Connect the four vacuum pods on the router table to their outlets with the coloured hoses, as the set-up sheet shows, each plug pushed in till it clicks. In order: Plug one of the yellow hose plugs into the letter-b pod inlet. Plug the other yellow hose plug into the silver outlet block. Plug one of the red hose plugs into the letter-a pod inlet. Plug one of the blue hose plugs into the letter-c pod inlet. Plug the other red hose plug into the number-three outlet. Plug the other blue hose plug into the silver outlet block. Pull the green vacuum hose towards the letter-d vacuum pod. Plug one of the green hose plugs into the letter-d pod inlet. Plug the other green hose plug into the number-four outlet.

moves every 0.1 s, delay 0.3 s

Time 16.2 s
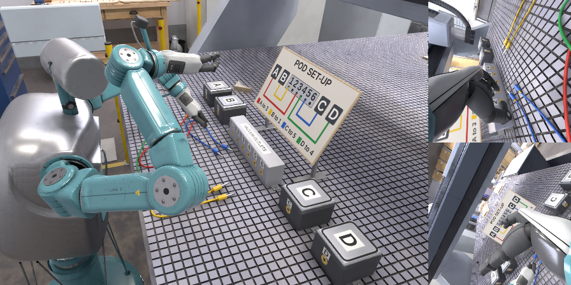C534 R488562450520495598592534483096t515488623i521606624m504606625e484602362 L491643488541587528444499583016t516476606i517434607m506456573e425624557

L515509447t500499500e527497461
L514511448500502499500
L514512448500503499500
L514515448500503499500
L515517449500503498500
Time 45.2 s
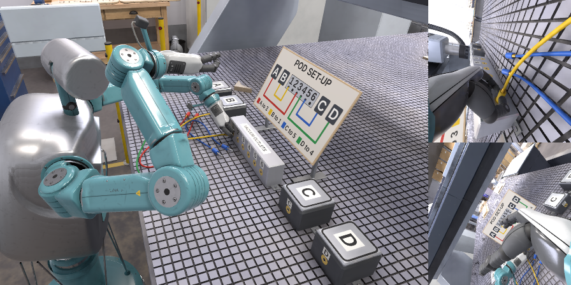C534 R488562450520495598592534483096t515488623i521606624m504606625e484602362 L517662504550585516470500595004t519467607i518441609m507455563e428633554

L498501500t501489494i503512493
L498500500t499500500i500501500
L497500500t499501500i499499500
Lt500502500i499498500
L499499500t500503500i499498499
L500498500t500504500i499498499
L499493499t499507501i498492499m500501504
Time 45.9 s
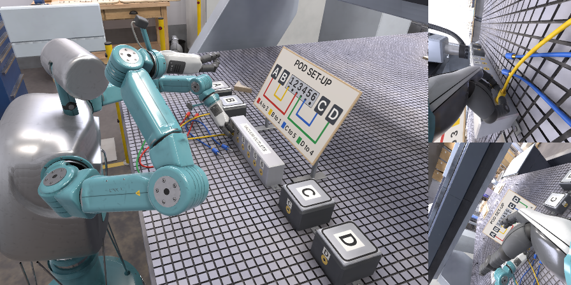C534 R488562450520495598592534483096t515488623i521606624m504606625e484602362 L517661504550585516470500595005t518467607i518440610m507455563e428633554

L497488499t499504500i499494499m500502507
L494479498m500502508
L490473498500499500500m500500506
L482472506500493500500m500500504
L475476517500486500500e478482517
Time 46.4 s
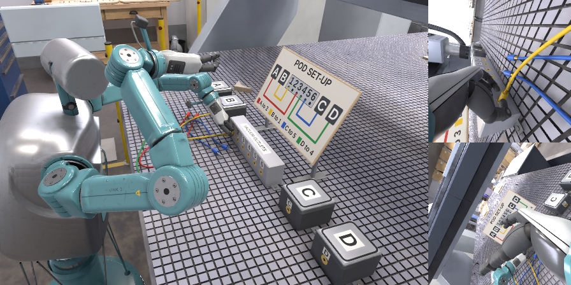C534 R488562450520495598592534483096t515488623i521606624m504606625e484602362 L516659504550585516470500595014t518474607i517432608m507456567e427632555

L470483528500481500500
L468490535500480501500m500500501
L467497539500480501500
L467500541500479500500i500501500
L467503541500479500500
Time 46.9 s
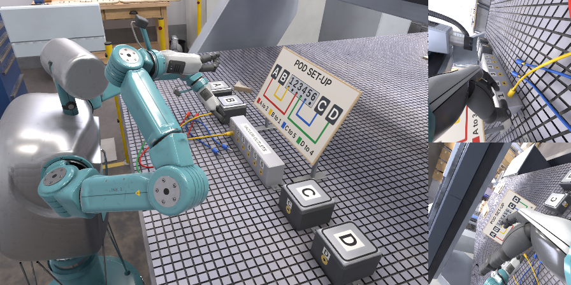C534 R488562450519495598592534483096t515488623i521606624m504606625e484602362 L506646511547585525454500589014t518474607i517432608m507457573e419624561

L468505541500479500500
L469509541500479501500
L470512541500479501500
L471516539500479500500
L473520536500480500500
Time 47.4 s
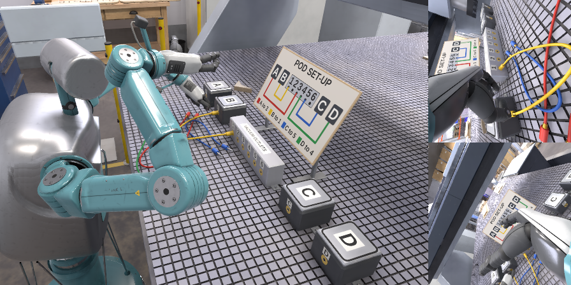C534 R488562450519495598592534483096t515488623i521606624m504606625e484602362 L488646533535585540425500566014t518474607i517433608m507457574e399624571

L480522526500484501500
L489521515500488501500
L496513506501493500500
L499505502
L499501500500500500500
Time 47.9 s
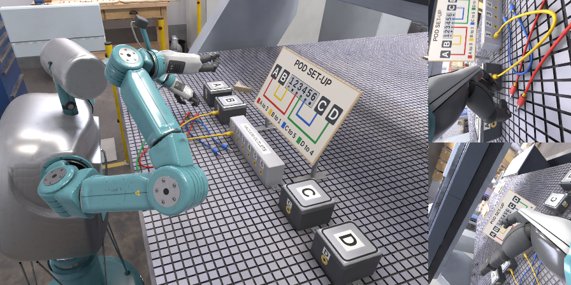C534 R488562450519495598592534483096t515488623i521606624m504606625e484602362 L474655552518585549406500535014t518474607i517433608m507457574e382627574

L500500500
hold
hold
hold
L497506501
